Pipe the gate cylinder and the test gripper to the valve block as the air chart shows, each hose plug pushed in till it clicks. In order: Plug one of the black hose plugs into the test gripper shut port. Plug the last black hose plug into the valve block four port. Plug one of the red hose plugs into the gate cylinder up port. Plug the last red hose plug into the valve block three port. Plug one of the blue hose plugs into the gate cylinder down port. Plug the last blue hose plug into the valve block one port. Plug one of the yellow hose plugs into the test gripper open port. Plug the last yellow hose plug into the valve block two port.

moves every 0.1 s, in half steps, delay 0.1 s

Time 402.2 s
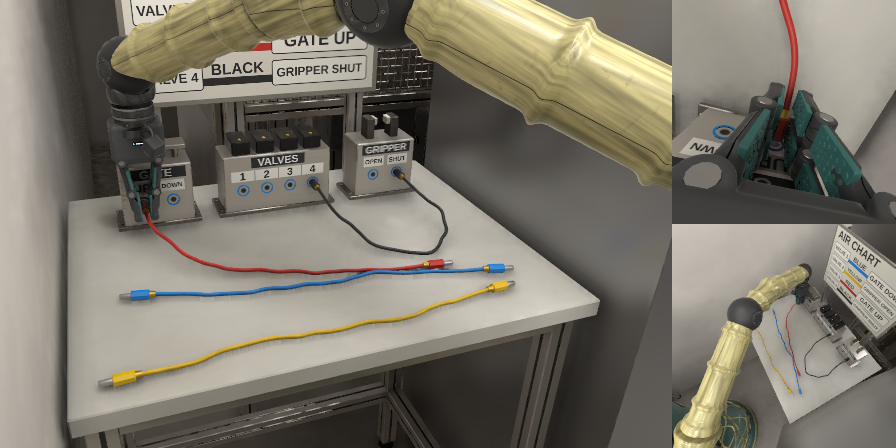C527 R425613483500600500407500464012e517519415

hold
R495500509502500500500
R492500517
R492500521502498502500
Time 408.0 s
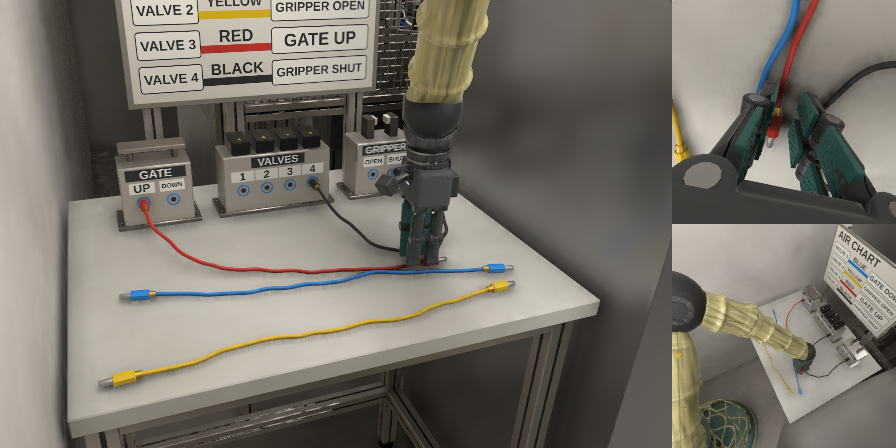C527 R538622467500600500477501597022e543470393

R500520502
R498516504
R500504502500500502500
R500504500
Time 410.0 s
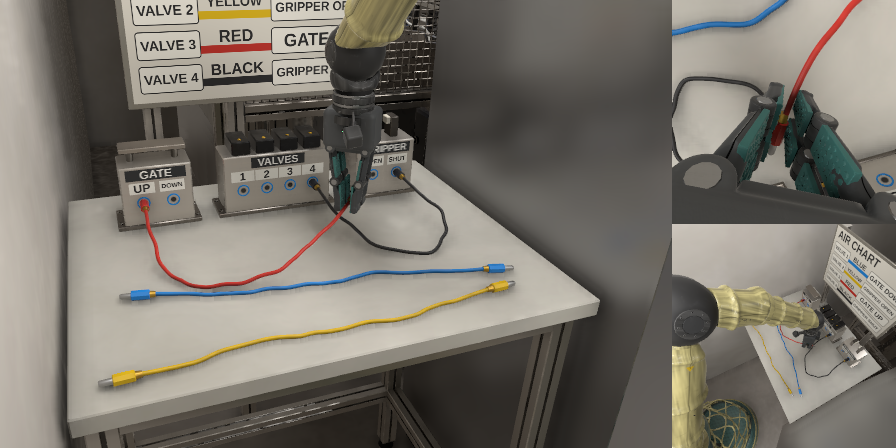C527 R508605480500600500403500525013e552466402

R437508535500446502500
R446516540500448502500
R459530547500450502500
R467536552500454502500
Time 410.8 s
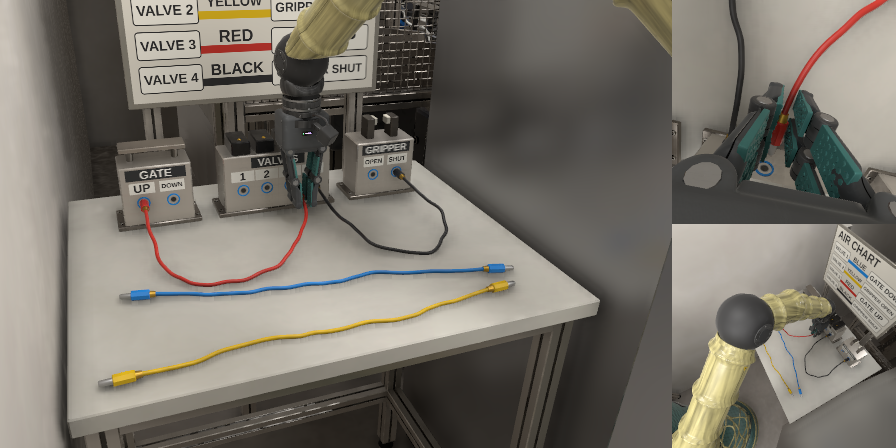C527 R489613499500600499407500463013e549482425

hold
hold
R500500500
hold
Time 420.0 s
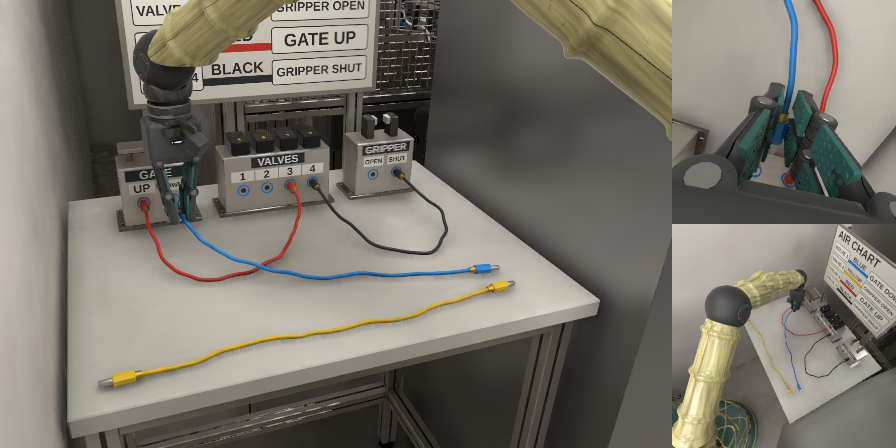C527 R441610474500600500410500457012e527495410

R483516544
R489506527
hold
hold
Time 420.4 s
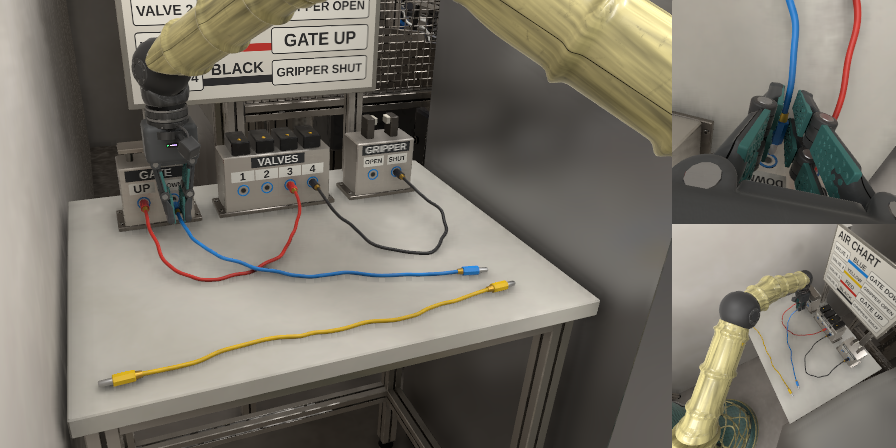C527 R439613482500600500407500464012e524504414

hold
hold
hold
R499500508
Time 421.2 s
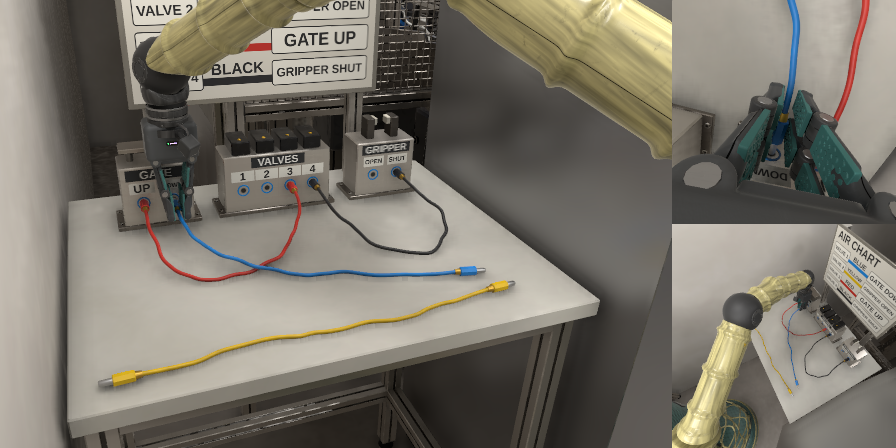C527 R438614485500600500407500464012e524506416

R495500511
R495502509
hold
hold
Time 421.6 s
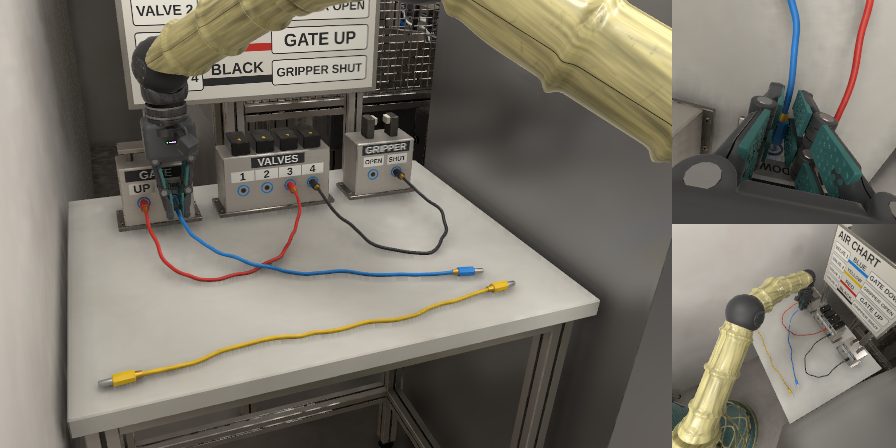C527 R437614486500600500407500464012e523508418

hold
hold
R497502508
R494502519502500502500
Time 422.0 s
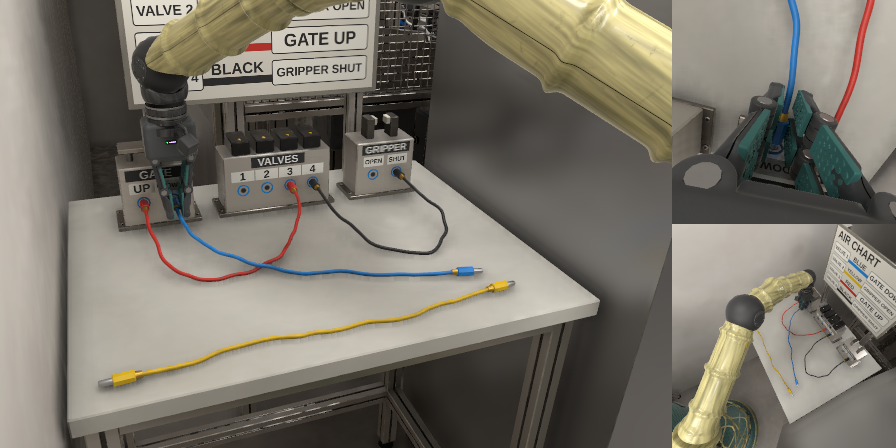C527 R437614487500600501407500464012e523508418

R492502521
R490502523
R492502519
R494502515
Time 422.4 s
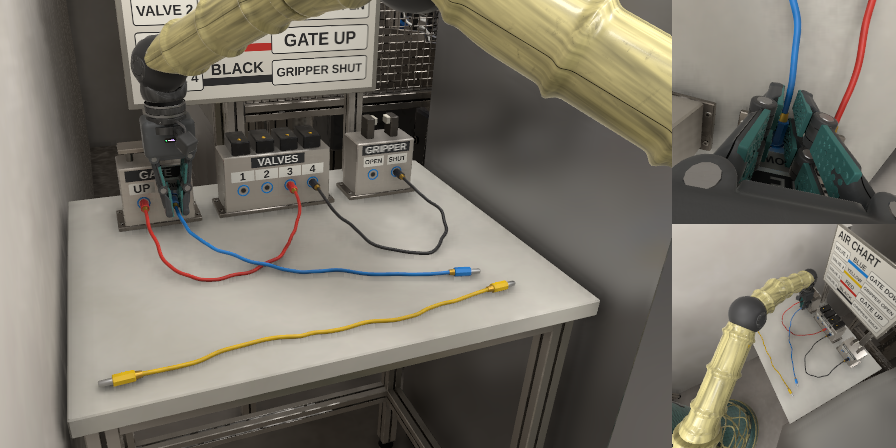C527 R436614488500600500407500464012e523511419

R497502506502500502500
R500502498500500502500
R502502498
R502502498500500500500
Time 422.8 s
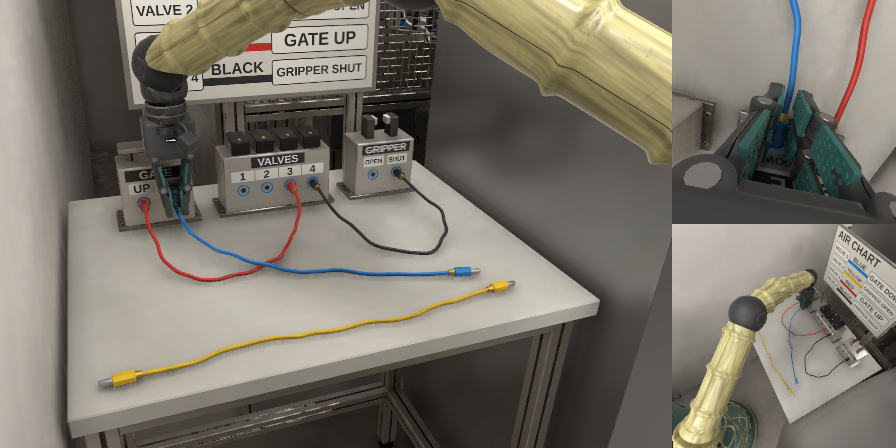C527 R436614488500600500407500464012e523510419

hold
hold
R500502496500500498517
R502502498
hold
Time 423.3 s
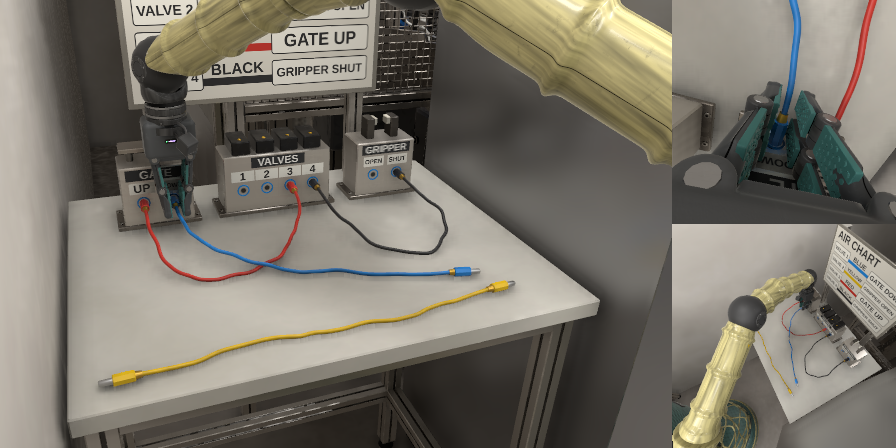C527 R436614488500600500407500464026e523510419

hold
hold
hold
R498498500
R498498502500500500470
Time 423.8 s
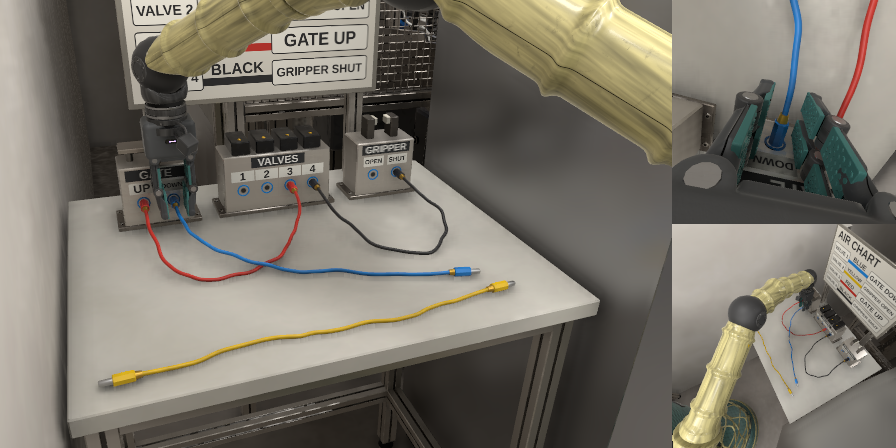C527 R436614488500600500407501464030e523510419

hold
hold
hold
R500500500
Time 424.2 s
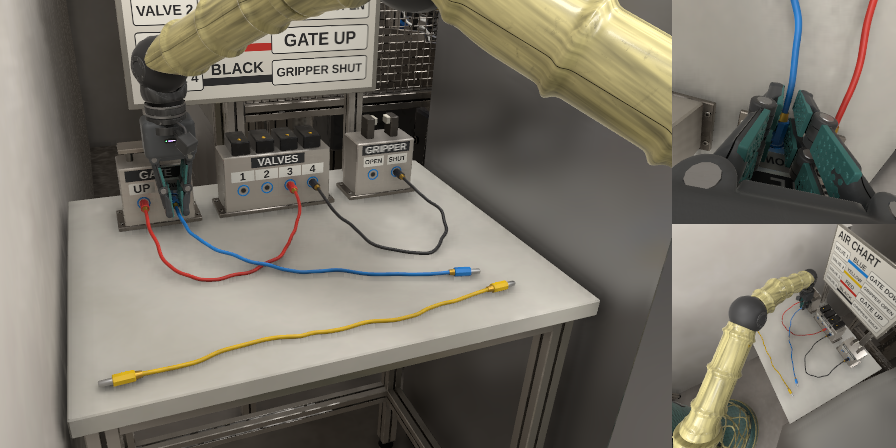C527 R436614488500600500407501464012e523510419

R497500508
R496500515
R494500517500500502500
R494500515
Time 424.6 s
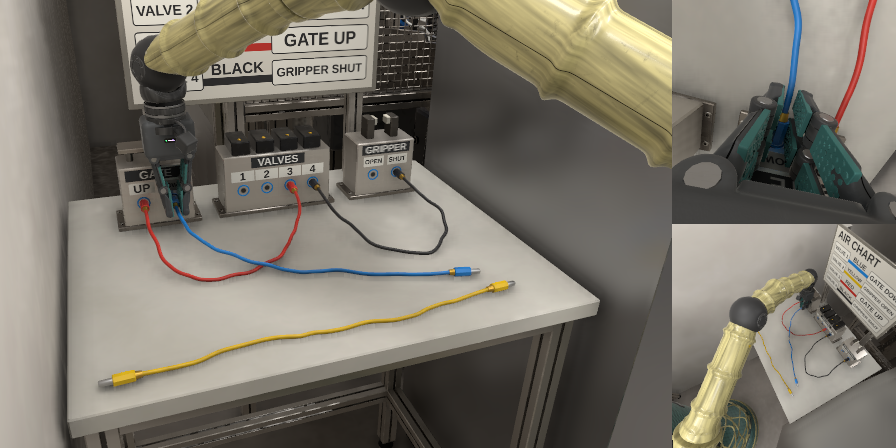C527 R436614489501600499407501464012e523512420

R497500506
R498500500502500502517
R500500500502500502500
hold
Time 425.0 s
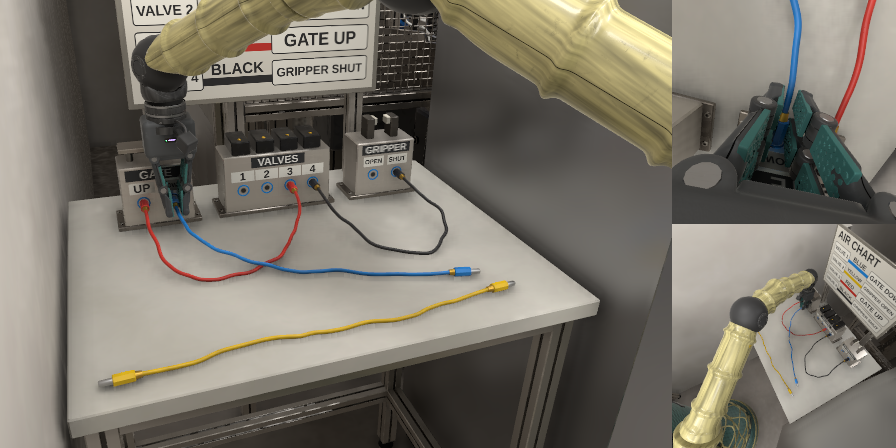C527 R436614489500600499407500464016e523511420

hold
R498498496
R498500496
hold
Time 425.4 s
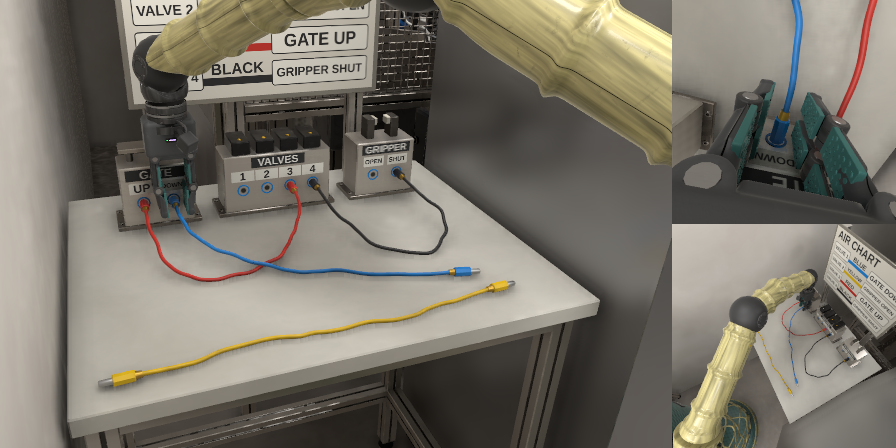C527 R436614489500600500407500464029e523510420

R502500502
R502498502
hold
hold
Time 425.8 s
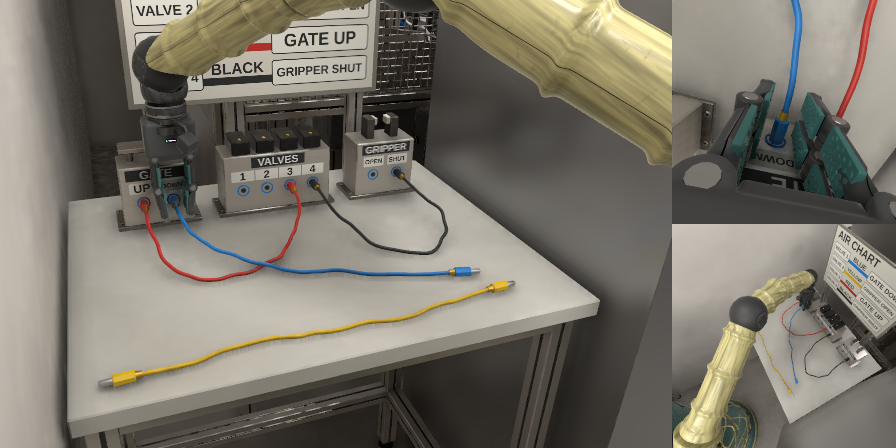C527 R436614489500600500407500464029e523510420

R509474491500502500500
R522450482500506500516
R551440472500524500500
R583454467500542500500e532410446
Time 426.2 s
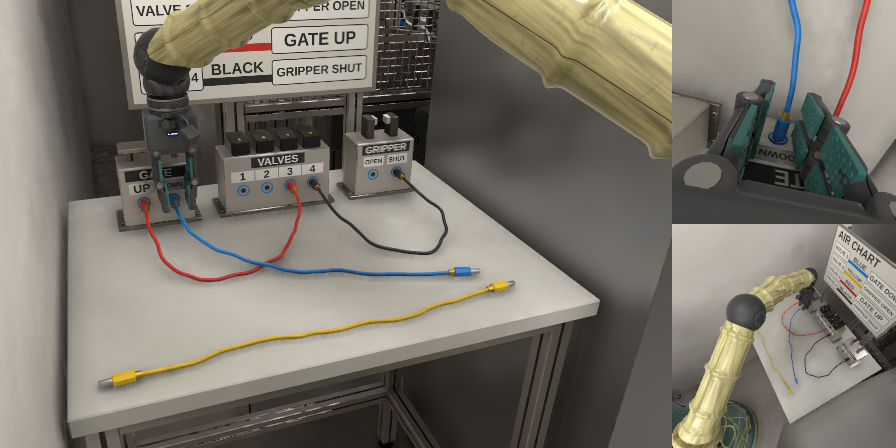C527 R438609487500600500406500466030e525505417

R601474469500550498500
R611490470500552498500
R614498472500552498500
R616500471500552498500
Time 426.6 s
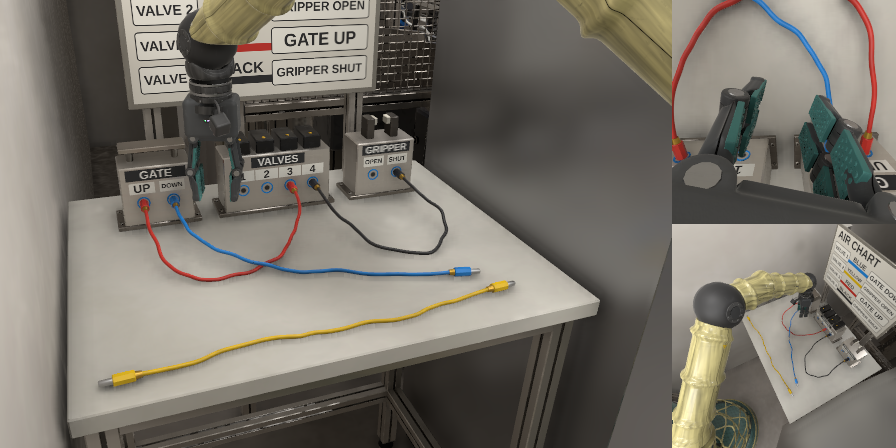C527 R459603481499600500400499500045e533486406

R616500471500554498500
R614500472498554498500
R614500472498552498500
R616500471500552498500
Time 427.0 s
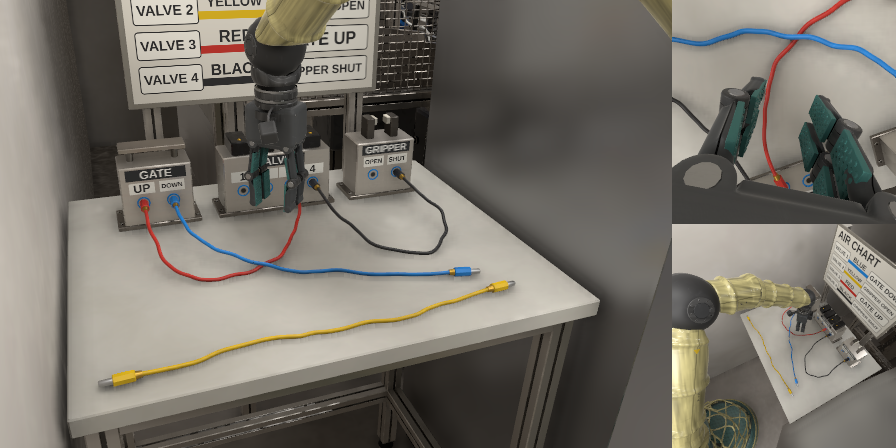C527 R484603475499600500408499539045e541473396

R615500469500554498500
R613500470498554498500
R614500474498552496500
R616500473500552496500
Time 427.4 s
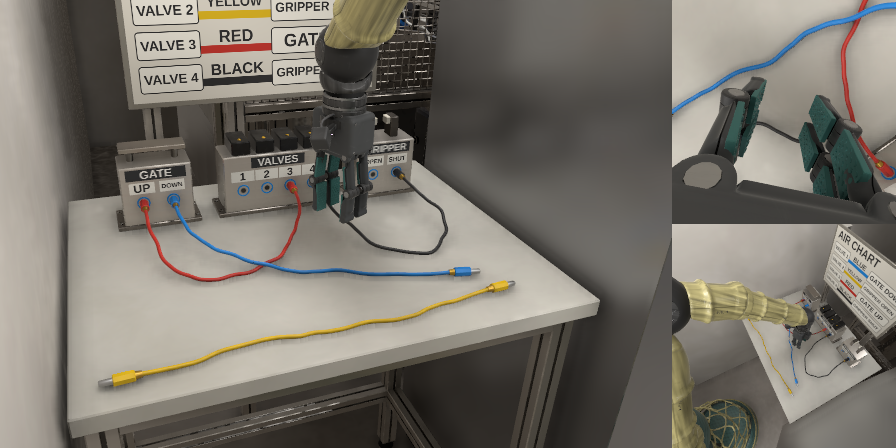C527 R509603469499600500430499572045e547465387

R616500471500554498500
R613502470500554498500
R606508474500550498500
R596518477498544498500e503494490
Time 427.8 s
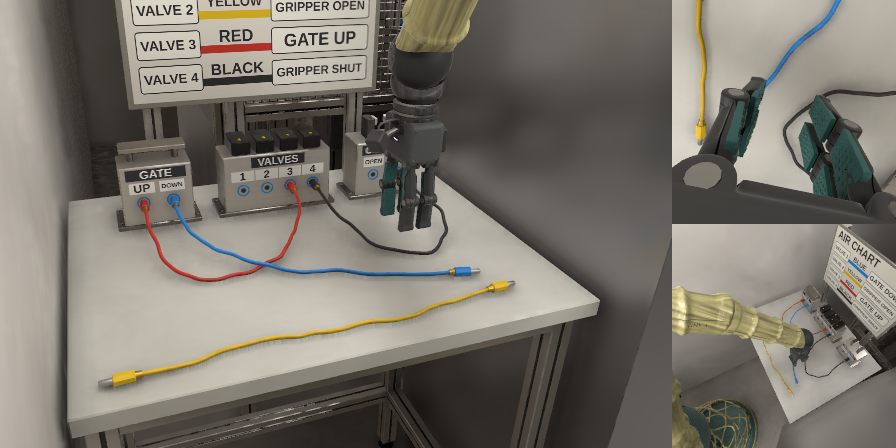C527 R534603463499600501464499593045e553459381

R569530484500532498500e495504509
R539540490500518498500
R518530496500508498500
hold
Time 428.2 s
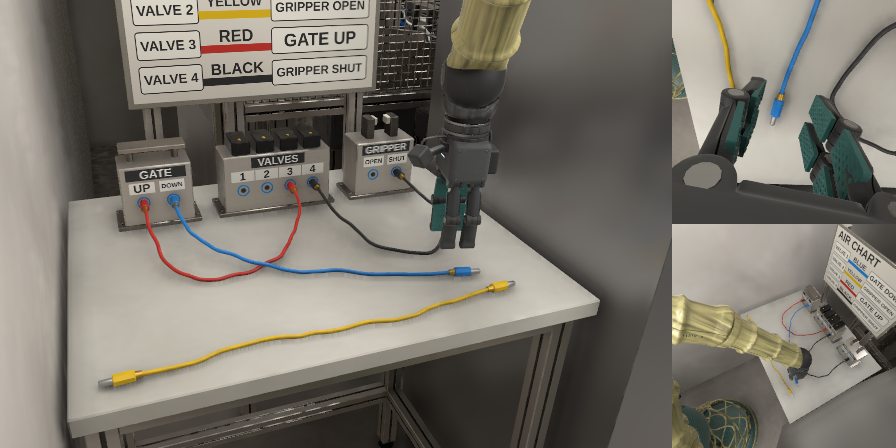C527 R549609459499600500488500599045e554459383

hold
hold
R498528498500498500479
R498554498500496500500
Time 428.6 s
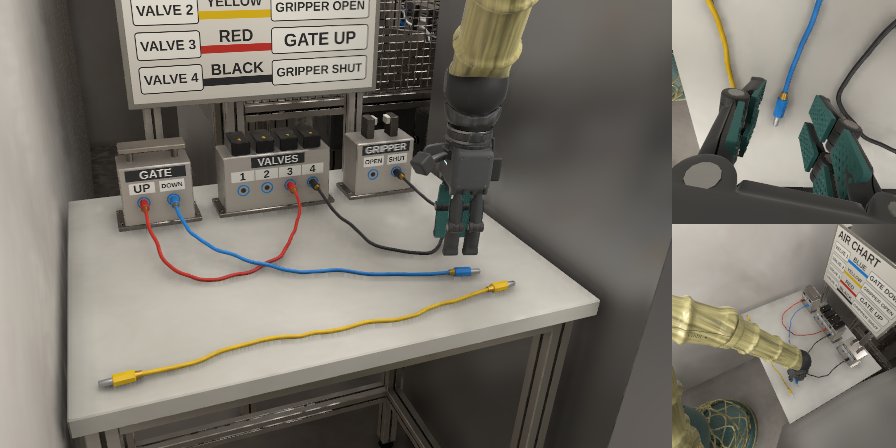C527 R550610459500600500489500599045e553459383

R500560500
R500548500500498500500
R502532496500498500500
R500520498
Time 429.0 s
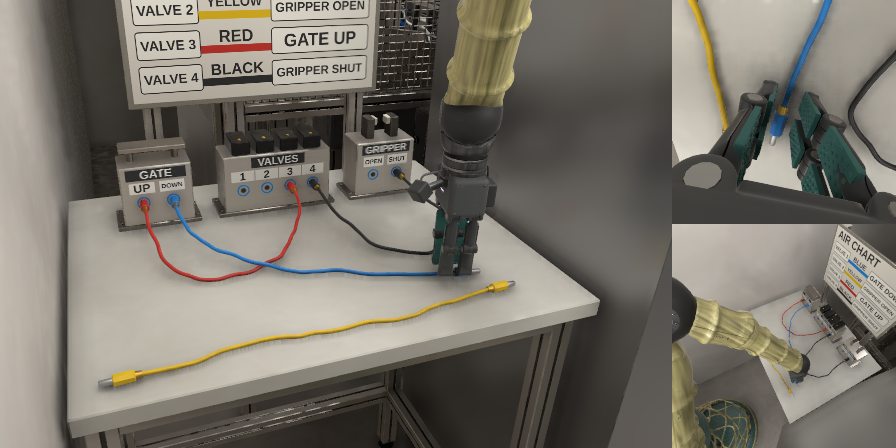C527 R550622459500600500487500599024e551463394

hold
hold
R500504500
R500504500500500500476
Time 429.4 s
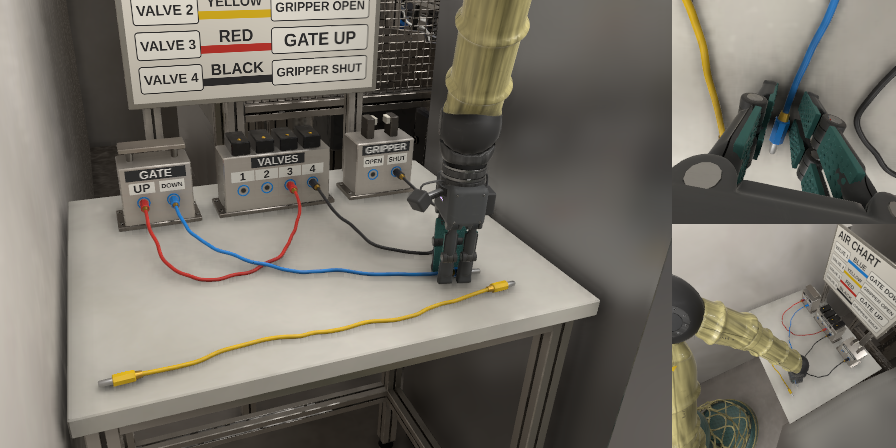C527 R550624459500600500486500599024e551464396

hold
hold
hold
hold
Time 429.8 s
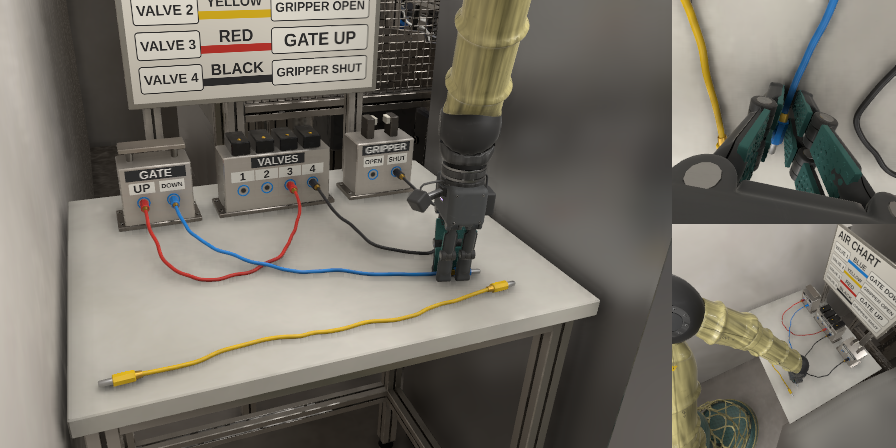C527 R550624459500600501486499599012e551464396

hold
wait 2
R500470498498492500500
R496436500498482500500
R480416504500468500500
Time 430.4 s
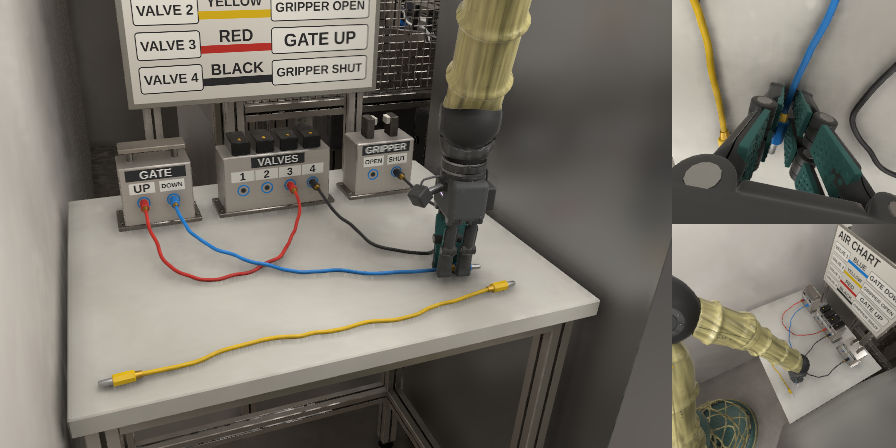C527 R550620459500600500482500598012e552463394

R459420509500454500500
R433448517500448500500
R414476523500448500500
R406492524500448500500
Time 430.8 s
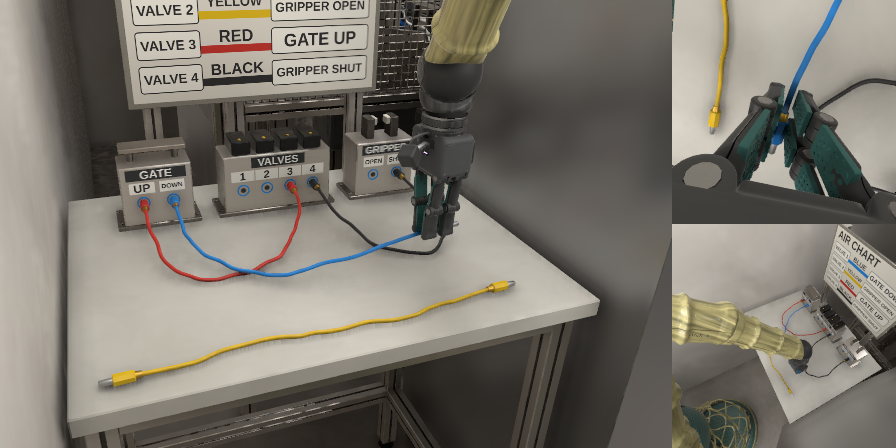C527 R539606462500600500450500587012e556457384

R406496524500448502500
R408496524500450502500
R406498524500448502500
R404498525500448502500
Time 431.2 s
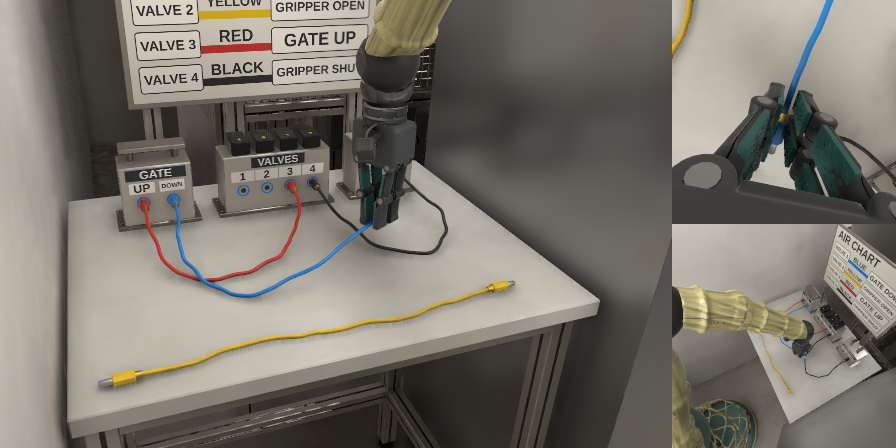C527 R519605467501600500421501561012e553461389

R406498524500448502500
R408498524500448502500
R406498524500448502500
R404498525500450502500
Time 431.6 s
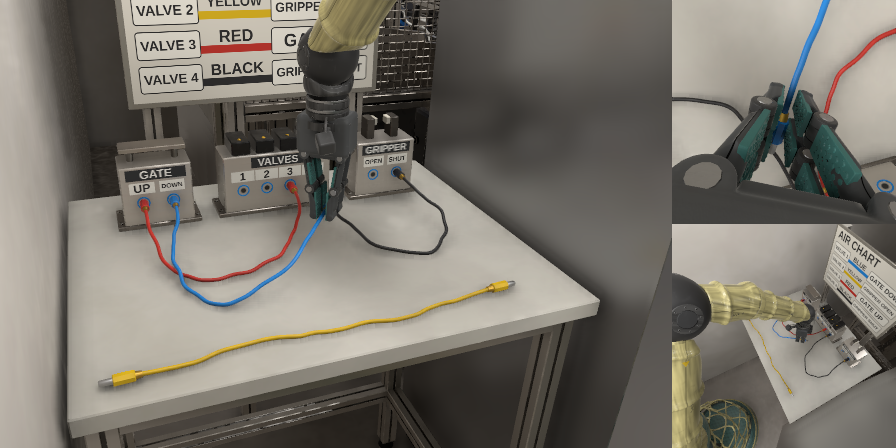C527 R498605472501600500403501525012e549466397

R406500524500450502500
R411506530500448502500
R418514537500448502500
R437530549500454502500
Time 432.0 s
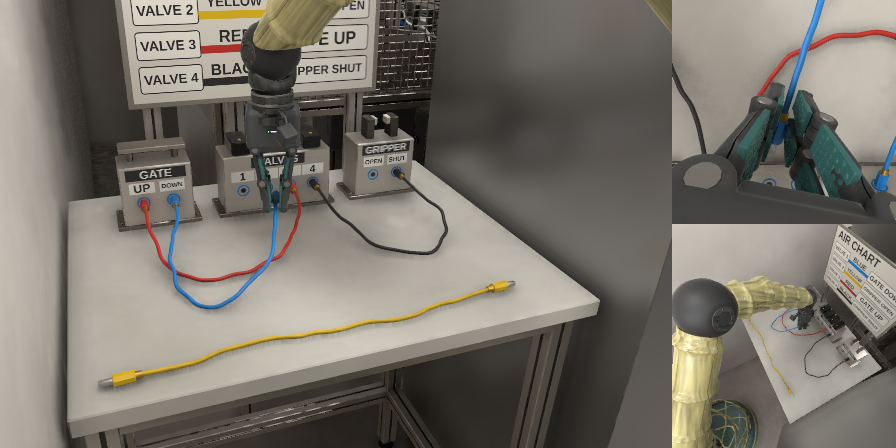C527 R478605478501600500401501486012e544475407

R458542559500462502500
R472534557500478502500
R481520548500492502500
R491506527
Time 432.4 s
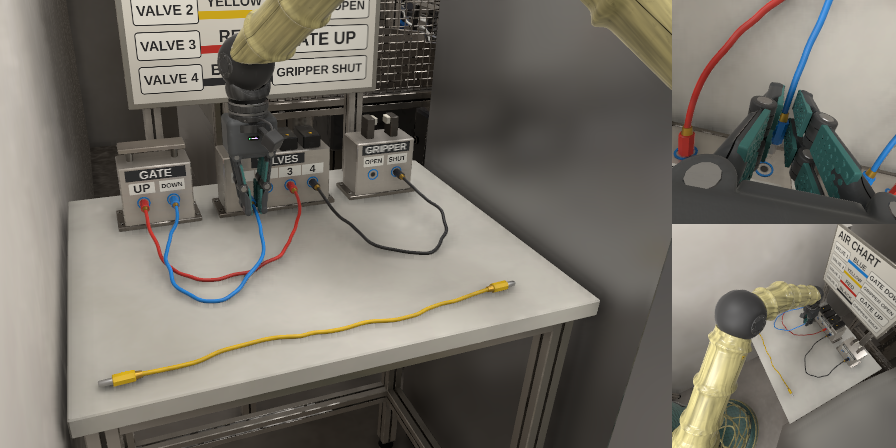C527 R468613490501600499407500464012e541487420

hold
hold
hold
hold
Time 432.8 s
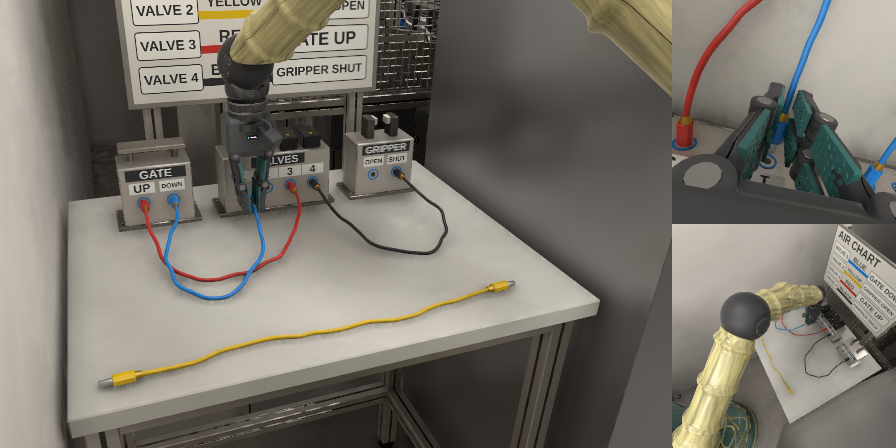C527 R468613492500600500407500464012e540489423

R497500510
R494500519
R492504519
R494504515
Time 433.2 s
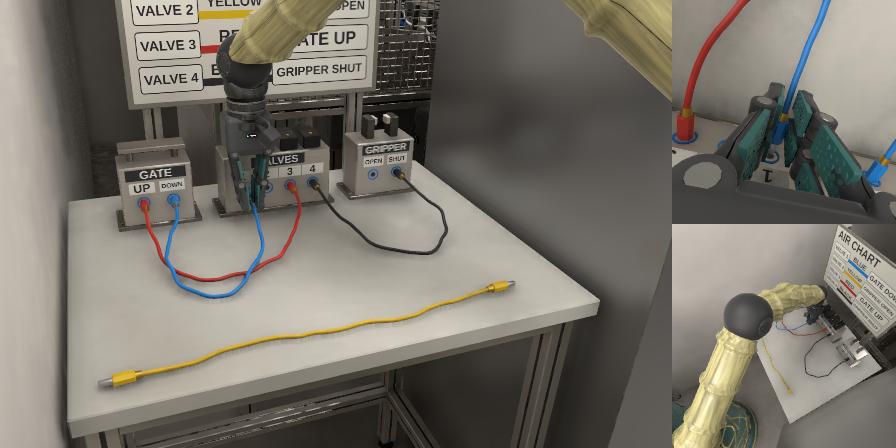C527 R467613495500600500407500464012e540491424

R495502513
R495498513
R497502508
hold
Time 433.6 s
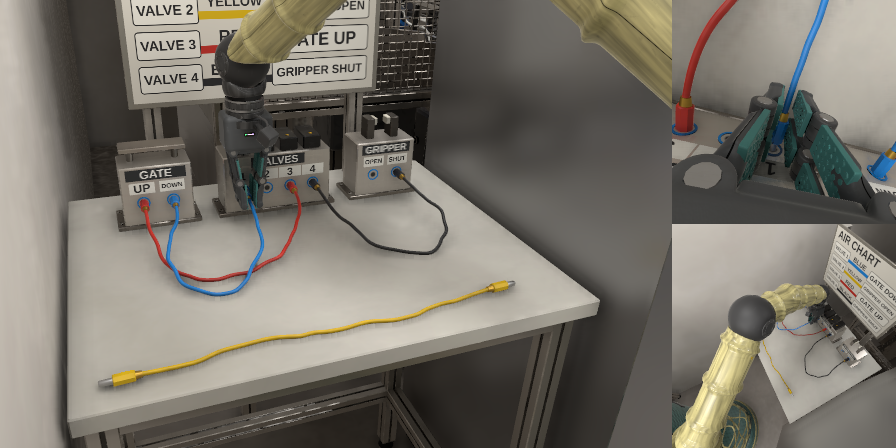C527 R466613497500600500407500464012e539493426

hold
hold
R495502511502500500500
R494502517
R492502519502500502500
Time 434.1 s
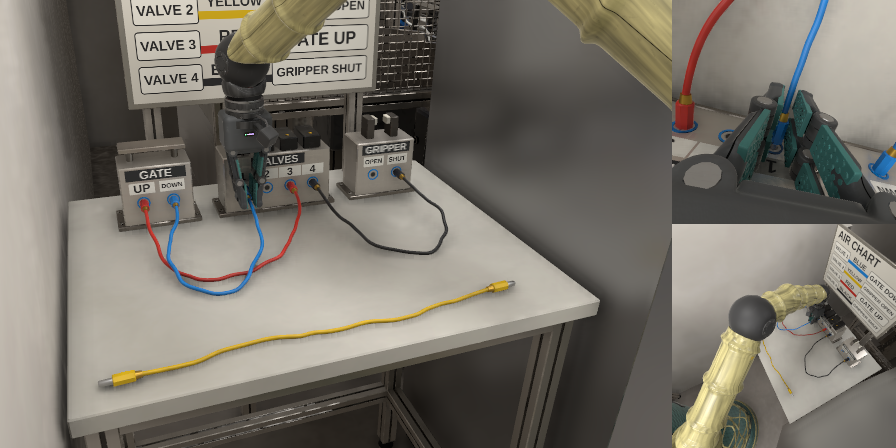C527 R466613498500600500407500464012e539494426

R492502521
R492502519
R495500513
R496500504
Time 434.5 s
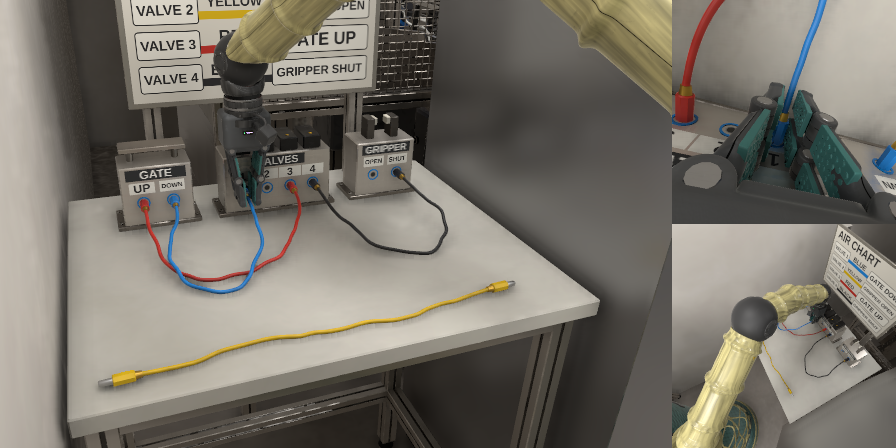C527 R465613500500600500407500464012e538495427

R500500496500500500500
R502500496
R502500496
hold
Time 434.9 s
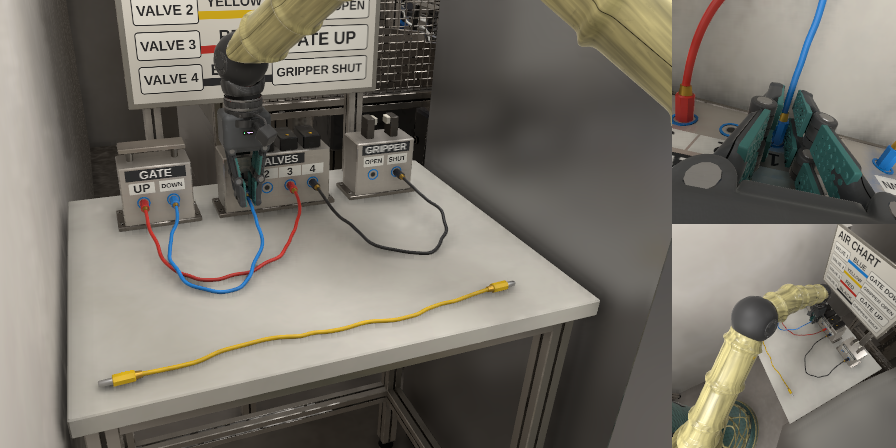C527 R465613500500600500407500464012e539494427

hold
R502500496500500500517
hold
hold
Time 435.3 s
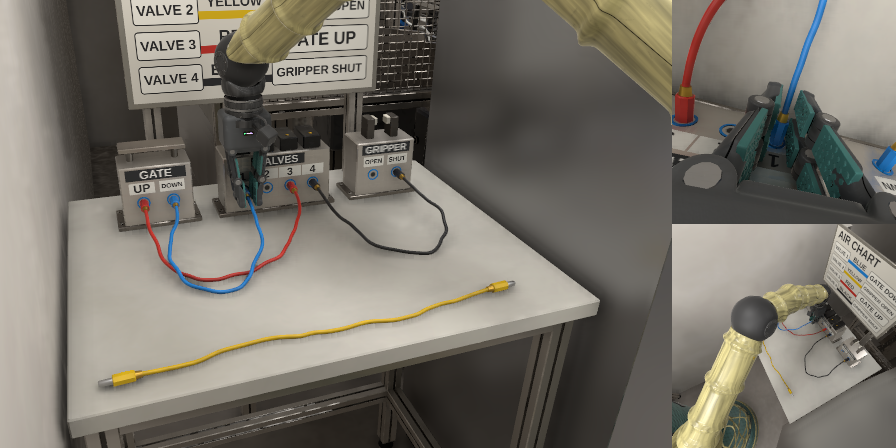C527 R465614500500600500407500464024e539494427

hold
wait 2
R509472489500504500500
R522448478500508500516
R552440460500522500500
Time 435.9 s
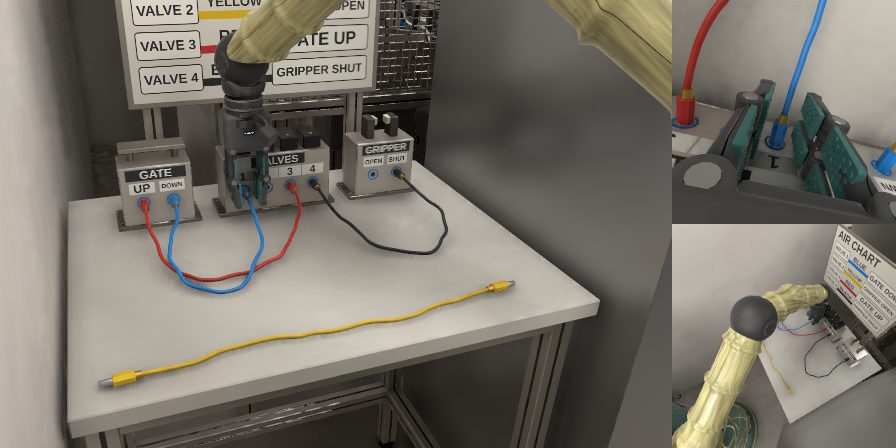C527 R466612499500600500406500465029e540492426

R581456447500540500500
R596476443500548500500
R605492444500550498500
R609500444498552498500
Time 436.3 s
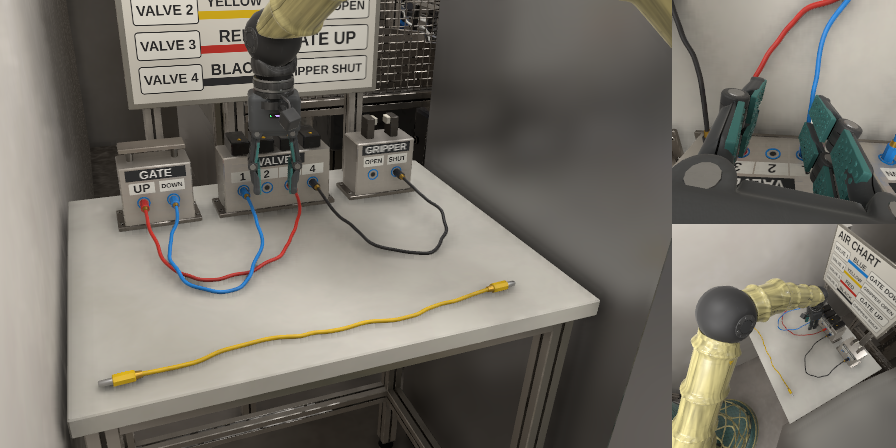C527 R481603489499600501401499489045e547476414

R611500444498552498500
R611500444500550498500e521456435
R608500442500550498500
R606500442498550498500
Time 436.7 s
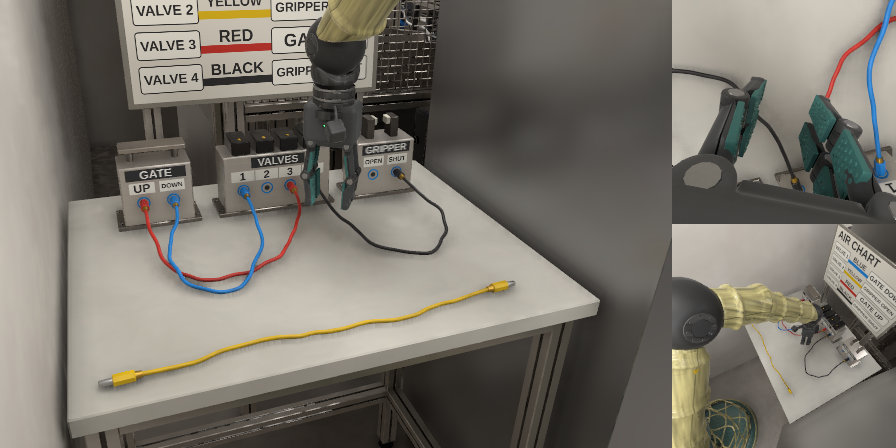C527 R505603477499600501404499527045e554464401

R611500444498552498500
R611500444500552498500
R609500444500550498500
R609500444498550496500
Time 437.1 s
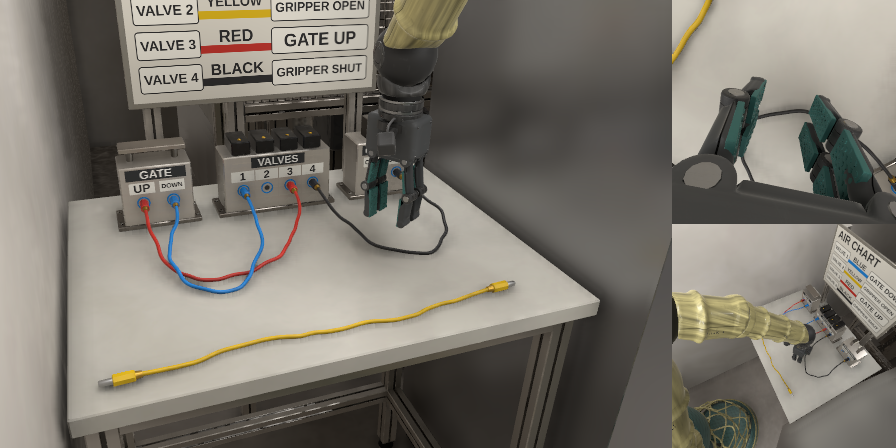C527 R529603465499600501421499562045e560456389

R609502444498550496500
R601508447500548498500
R591516452500544498500
R569532464500532498500
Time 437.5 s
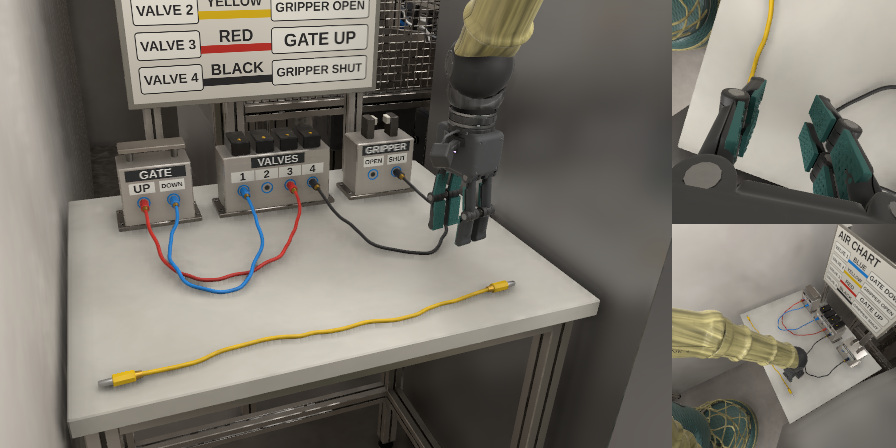C527 R552603453499600500449499586045e566451380

R540544480498518498500
R517532492498508498500
hold
R502498498
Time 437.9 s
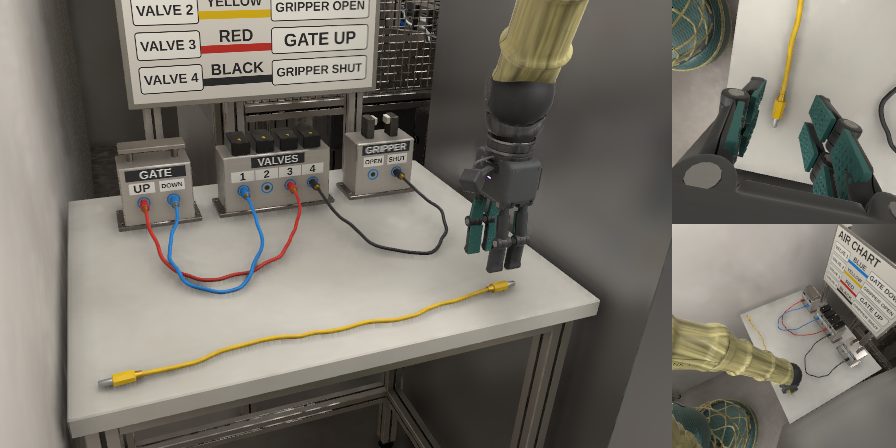C527 R562611448500600500464500593045e567451384

hold
hold
hold
R500500500
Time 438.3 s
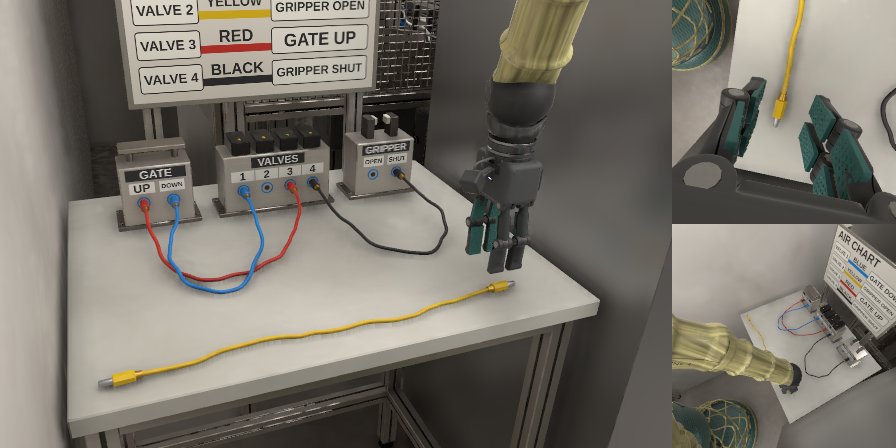C527 R562610448500600500464500593045e567451384

R500500500
hold
hold
hold
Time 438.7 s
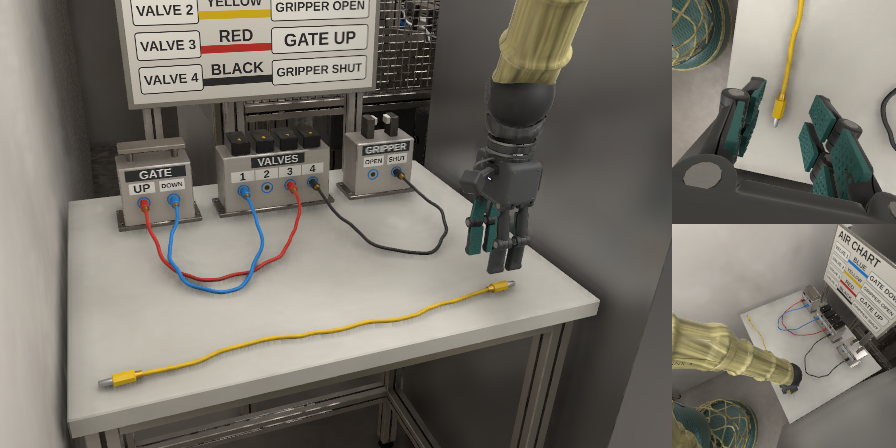C527 R562611448500600500464500593045e567451384

R500528498500496500479
R500554498500490500500
R500560500500490500500
R502548500
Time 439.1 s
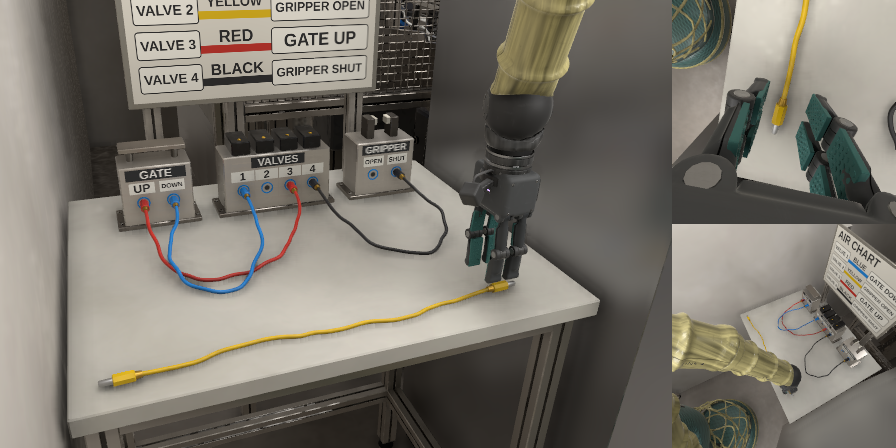C527 R562616448500600500460500592029e567453391

R502530496
R502520496
R500510500
R500506500500498500490
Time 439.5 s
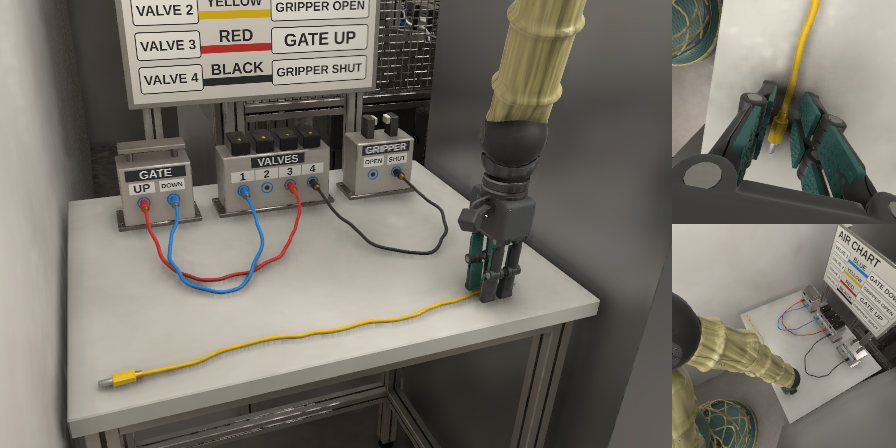C527 R562624448500600500459500591024e567456400

R500506500500500500476
hold
hold
hold
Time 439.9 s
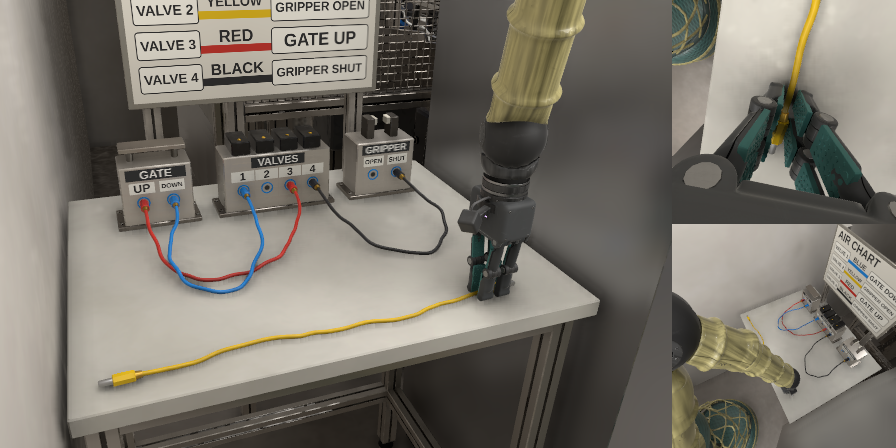C527 R563624448500600501459500591012e566456400

hold
R498468500498490500500
R496432504498478500500
R488414519500464500500
R476422541500452500500
